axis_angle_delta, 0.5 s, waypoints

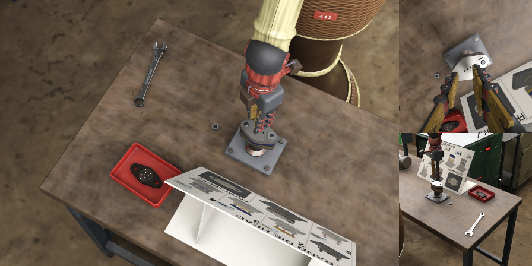R 545 -146 163, 0 0 -100, 75 67 0, 26. Camera 1139 -167 1356, -41 -8 -91, -15 99 -2

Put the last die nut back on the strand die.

position: -3.7 -9.7 -1.2; rotation: 0.00 0.00 1.00 31.0
